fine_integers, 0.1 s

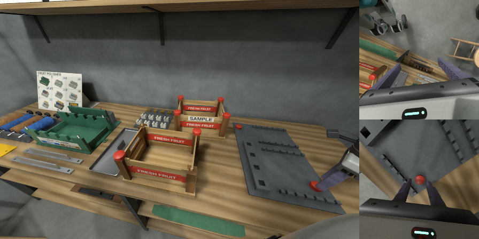R 174 -626 61, 0 0 -100, 22 -97 0, 52. L 381 381 297, 0 0 -100, 0 100 0, 128. Base. Camera 152 -29 527, 75 -27 -60, -34 -94 0
17398,-62606,6102,31187,3530,-10,5199,38112,38065,29740,-3,-31414,-1,12800,0,0,0

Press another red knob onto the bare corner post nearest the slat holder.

17556,-62767,4462,31190,3529,-26,5199,38118,38058,29742,-3,-31414,-3,12800,-2,-8,-1
